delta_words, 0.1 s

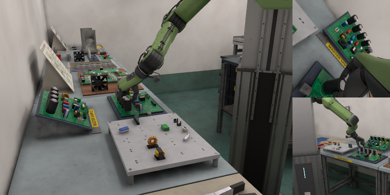R -90 387 1076, -8 93 37, -98 0 -22, 17, tips 17 25 124, 16 68 125, 7 45 63, -10 43 56. Base. Camera 414, -1 33 94, 100 2 0

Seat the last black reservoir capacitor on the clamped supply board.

R down 2 away 1 tipaway 0 close 15t502520494i502481494m500499501r500500500 B500500500
